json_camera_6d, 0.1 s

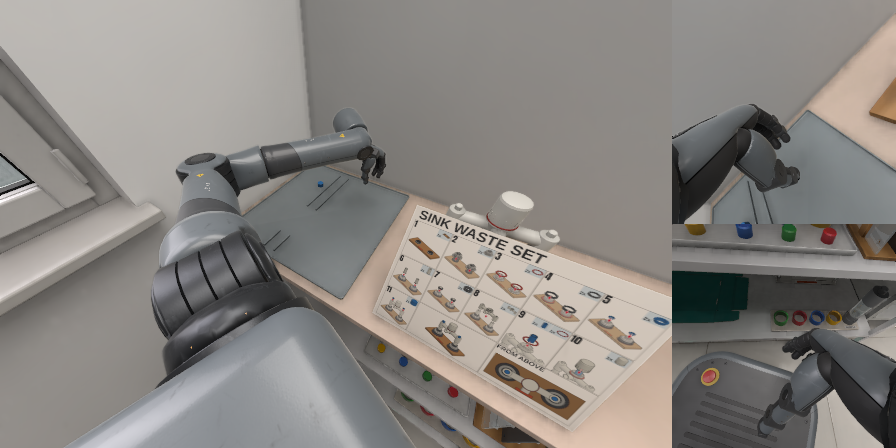R 151 725 673, -52 53 67, 78 -3 63, 96, tips 17 -13 122, 29 106 123, 6 107 125, -18 107 121. L 120 -161 759, 0 69 72, -71 51 -49, 40, tips 17 -19 123, 26 -75 125, 6 -75 125, -13 -40 67. Base. Head 54 46. Camera 1416, 0 -70 -72
{"right": {"position": [0.151, 0.725, 0.673], "rotation": [-0.352, -0.846, 0.400, 0.779, -0.028, 0.626], "gripper": 0.096, "thumb": [0.017, -0.013, 0.122], "index": [0.029, 0.106, 0.123], "middle": [0.006, 0.107, 0.125], "ring": [-0.018, 0.107, 0.121]}, "left": {"position": [0.120, -0.161, 0.759], "rotation": [0.709, 0.509, -0.488, -0.705, 0.513, -0.489], "gripper": 0.040, "thumb": [0.017, -0.019, 0.123], "index": [0.026, -0.075, 0.125], "middle": [0.006, -0.075, 0.125], "ring": [-0.013, -0.040, 0.067]}, "base": [0.000, 0.000, 0.000], "head": [0.943, 0.800]}

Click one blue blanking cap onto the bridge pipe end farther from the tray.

{"right": {"position": [0.151, 0.725, 0.673], "rotation": [-0.352, -0.846, 0.400, 0.779, -0.029, 0.626], "gripper": 0.096, "thumb": [0.017, -0.013, 0.122], "index": [0.029, 0.106, 0.124], "middle": [0.006, 0.107, 0.125], "ring": [-0.018, 0.107, 0.121]}, "left": {"position": [0.082, -0.173, 0.797], "rotation": [0.776, 0.456, -0.436, -0.631, 0.561, -0.536], "gripper": 0.040, "thumb": [0.017, -0.018, 0.124], "index": [0.026, -0.075, 0.125], "middle": [0.006, -0.075, 0.125], "ring": [-0.013, -0.040, 0.067]}, "base": [0.000, 0.000, 0.000], "head": [0.940, 0.799]}
